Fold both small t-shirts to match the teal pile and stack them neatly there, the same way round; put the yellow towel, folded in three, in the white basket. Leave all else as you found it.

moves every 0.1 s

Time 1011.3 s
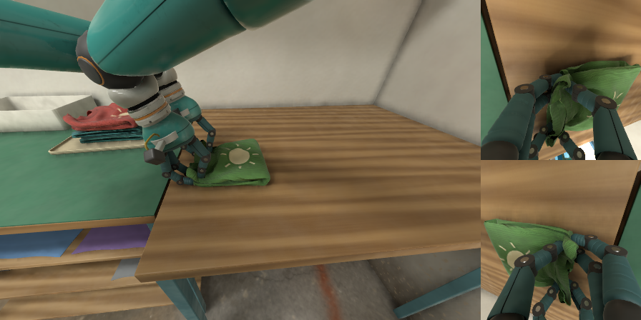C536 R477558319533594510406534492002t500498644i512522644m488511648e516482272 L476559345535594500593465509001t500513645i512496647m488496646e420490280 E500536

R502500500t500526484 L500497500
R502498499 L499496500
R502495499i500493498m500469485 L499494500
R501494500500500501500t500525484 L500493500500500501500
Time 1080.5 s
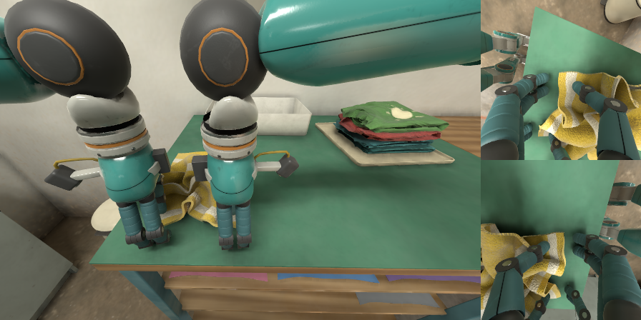C536 R498559289500600501508501400035t500474645i512526646m488526647e571488283 L467560290500600501473499596035t500526645i512474647m488474646e396497266 E500536

Rt500498500
R500504499
Rt500498501
hold
Lt500502501
R500503500499500500500t500503501i500495500m500495500 Lt500496501i500505500m500505500
R500503501500500500500 L500503501500500500500
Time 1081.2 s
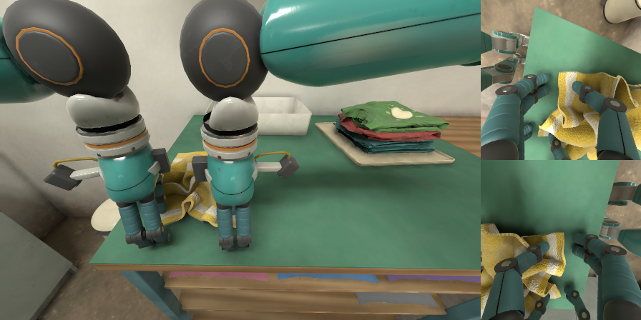C536 R498559289500600502508502400033t500474645i512524646m488524646e571488283 L467559290499600502473498596033t500525645i512476647m488476646e396497266 E500536

R500502502501500500500t500504501 L500502502501500500500i500505500
R500502503501500500500t500504500i500495500m500495500 L499502502501500500500t500495500i500505500m500505500
R500502503t500504500i500495500m500496500 L499502502t500495500i500505500m500505500
R500502503500500500500t500504500m500496500 L499502503t500495500i500505500
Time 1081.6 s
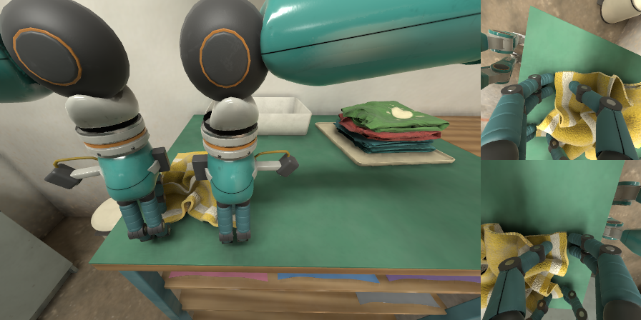C536 R498559291500600504508504400023t500479645i512518646m488520646e571487283 L466559291499600504473496596022t500520645i512482647m488481646e395496266 E500536

R500502504501500500500t500504500i500495500m500495500 L499502503500500500500t500495500i500505500m500505500
R500502504i500495500m500495500 L499502503t500495500i500505500m500505500
R500502504501500500500t500503501 L499502503500500500500t500496500i500505500
R500503505t500504500i500495500 L499502503500500500500t500495500i500505500m500505500
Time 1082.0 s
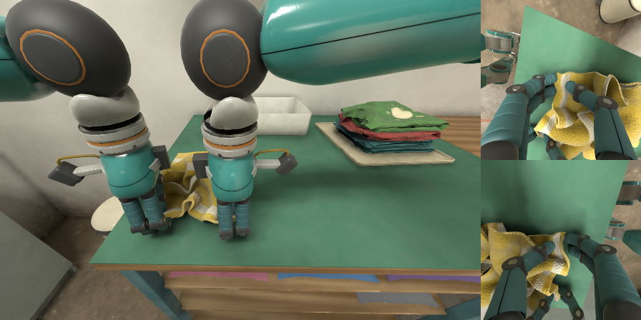C536 R498559292500600505508505400016t500483645i512514646m488519647e571487283 L466559293499600505473495596012t500515645i512487647m488486646e395496266 E500536

R500503505502500500500t500504500i500495500m500494499 L499502503501500500500t500496500i500505500m500505500
R500503505t500504500i500495500 L499502503t500496500i500506500m500505500
R500503504502500500500t500504501i500495500 L500502502501500501500t500496500i500506499m500505500
Rt500504501i500495500m500495500 Lt500496500i500507499m500505500
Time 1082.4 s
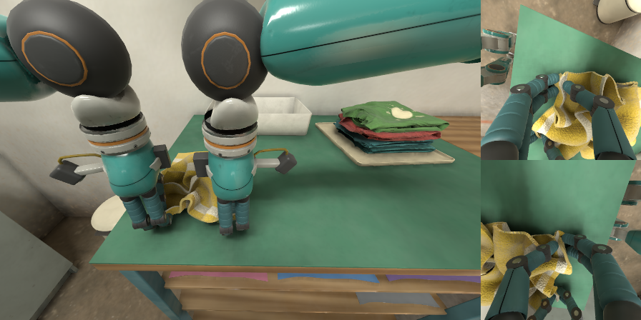C536 R497559293499600507509507401007t500488645i512510647m488515646e571487283 L466559293498600507473493596004t500511645i512491647m488490647e396496266 E500536

Rt500504501i500494500m500495500 Lt500496500i500507499m500506499
Rt500505500i500493499m500496500 Lt500501500i500507499m500507499
Rt500506500i500492499m500495500 L500503501i500503499m500508499
Rt500501499i500491499m500495500
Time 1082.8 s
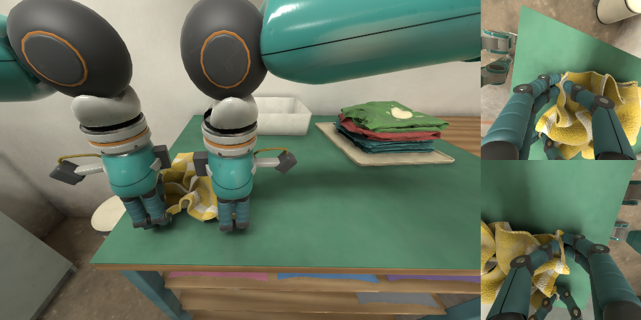C536 R497559293499600508508508401003t500490647i512509649m488511647e571487283 L466559293498600507473493596003t500513646i512493648m488493648e396496266 E500536

Ri500491498m500495500 Lt500497499i500505498m500504498
Ri500496498m500494500 Lt500486494i500513494m500512494
Rm500494500 Lt500477488i500520490m500519490
Rm500494499 Lt500473484i500523487m500523487
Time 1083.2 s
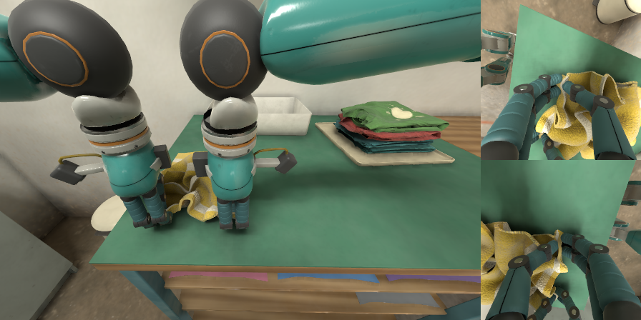C536 R497559293500600508508508401002t500488646i512508648m488506648e571487283 L466559294498600507473493596000t500511645i512495647m488494647e396496266 E500536

Rt500503499i500495498m500497499 Lt500474485i500522488
Rt500514494i500486494m500490495
Rt500523488i500479490m500483490 Lm500521488
R500502501t500528484i500475487m500479488 L500501500
R500500501 L500499500
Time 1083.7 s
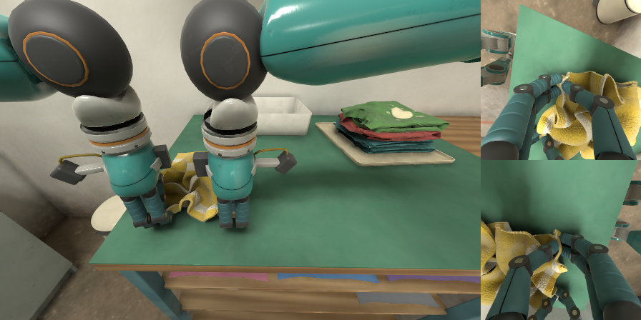C536 R497559293499600508508508401000t500490645i512506647m488504647e571487283 L466559293498600507473493596000t500510644i512495647m488495647e396496266 E500536

R500497500 L500497500
R500493500 L499494500
R500490501501501500500 L499490501501501500500
R502488501503502500500 L499488501503503500500
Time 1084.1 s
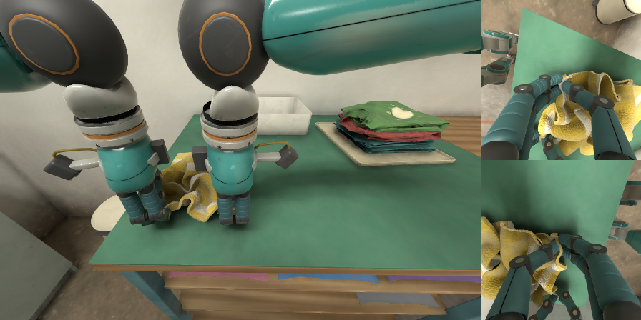C536 R498556293500600508508508401000t500491645i512504647m488504647e571485283 L466557293498600507473493596000t500510644i512495647m488495647e395495266 E500536

R504488501504502500500 L498487501504505500500
R506488502504501500500 L496487501505505500500
R507488502504501500500 L495488502505505500500
R508488503504502500500 L495489503505505500500
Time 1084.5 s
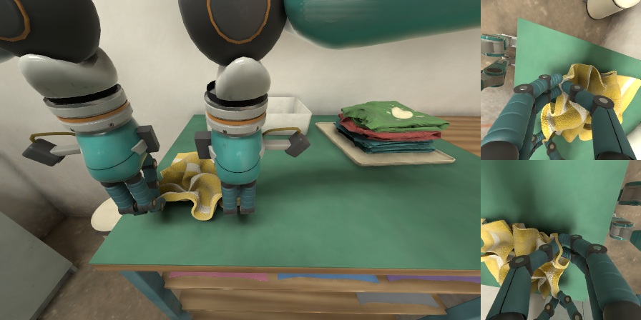C536 R500551294500599515506515401000t500491645i512504647m488504647e574482284 L464551294499599514480486597000t500510644i512495647m488495647e393491265 E500536

R508488503505502500500 L496488503504505500500e493488499
R507488503505502500500 L496487503504504500500
R507487503504502500500 L497487503504504500500
R507488503503501500500 L498488503504504500500
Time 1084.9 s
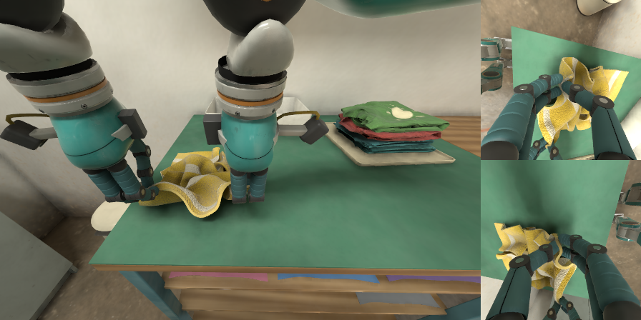C536 R503545296500598521503521402000t500491645i512504647m488504647e577479284 L462545296500598521487479597000t500510644i512495647m488495647e390487265 E500536

R507488503503501500500 L498488503504503500500
R506488503503501500500 L499488503504502501500
R506487503504501500500 L499487503503502501500
R506487503504501500500 L499487503503503501500
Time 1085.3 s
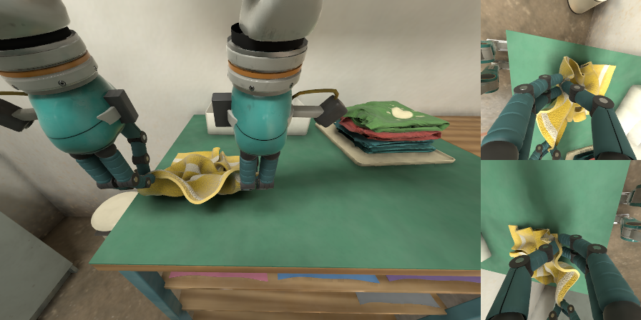C536 R506540297500596526501526404000t500491645i512504647m488504647e580475284 L462540297500596526491474596000t500510644i512495646m488495646e389484265 E500536

R506487502503501500500 L498488503503503501500
R506488503503501500500 L499488503504502501500
R506488503503501500500 L499488503504502501500
R505489503503500500500 L499489502503502500500
